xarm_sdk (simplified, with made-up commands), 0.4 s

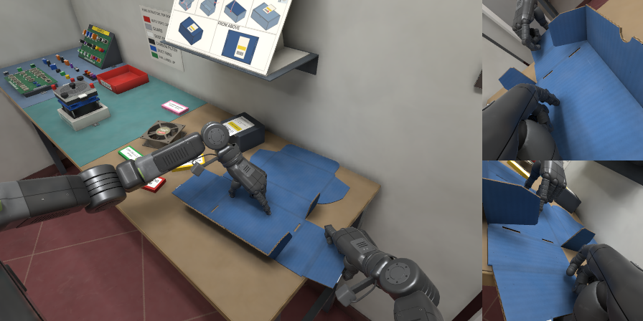R 561 -224 3, 20 28 -94, 53 78 34, 30, tips 17 16 107, 16 78 107, 7 43 74, -10 40 67, -22 39 60. L 568 32 12, 7 -1 -100, -7 100 -1, 74, tips 15 15 121, 15 -105 124, 6 -43 75, -10 -40 66, -21 -39 60. Base. Camera 121 -313 643, 59 49 -64, 62 -79 -3
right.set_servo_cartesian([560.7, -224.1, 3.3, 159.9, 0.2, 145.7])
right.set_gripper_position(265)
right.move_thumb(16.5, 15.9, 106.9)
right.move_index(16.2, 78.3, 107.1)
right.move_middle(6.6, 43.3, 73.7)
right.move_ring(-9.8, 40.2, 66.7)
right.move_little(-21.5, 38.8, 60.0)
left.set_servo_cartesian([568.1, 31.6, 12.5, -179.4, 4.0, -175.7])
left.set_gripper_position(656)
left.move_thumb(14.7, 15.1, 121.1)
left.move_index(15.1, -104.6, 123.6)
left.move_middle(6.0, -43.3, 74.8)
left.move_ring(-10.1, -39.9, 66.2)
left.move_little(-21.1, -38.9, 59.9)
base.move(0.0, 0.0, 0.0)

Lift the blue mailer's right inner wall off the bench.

right.set_servo_cartesian([561.8, -199.2, 48.0, 161.8, 0.1, 145.8])
right.set_gripper_position(270)
right.move_thumb(16.4, 15.2, 106.5)
right.move_ring(-9.9, 40.3, 66.6)
right.move_little(-21.3, 38.8, 60.1)
left.set_servo_cartesian([565.3, 34.7, -7.8, -180.2, 3.1, -175.8])
left.set_gripper_position(521)
left.move_thumb(16.0, 7.5, 122.7)
left.move_index(16.5, -90.9, 126.6)
left.move_middle(6.0, -43.3, 74.7)
left.move_ring(-10.7, -40.1, 66.6)
left.move_little(-20.8, -39.0, 59.8)
base.move(0.0, -0.1, 0.0)
